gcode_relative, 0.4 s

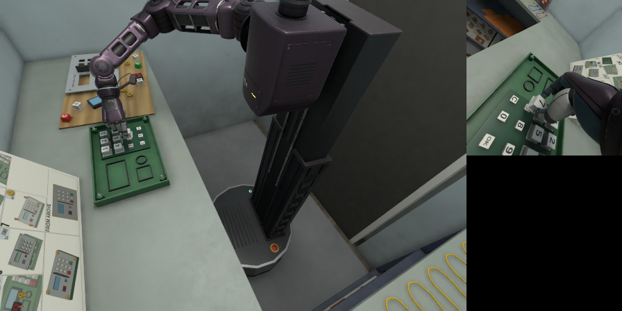R 487 -159 945, -1 0 -100, -3 100 0, 11, tips 14 23 104, 14 55 105, 5 38 53, -9 36 47, -18 35 42. Base. Camera 348 465 1501, -25 -59 -77, -95 31 7

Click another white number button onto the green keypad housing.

G91 G1 X1.1 Y2.2 Z-32.1 A0.2 B0.0 C1.5 S0.0
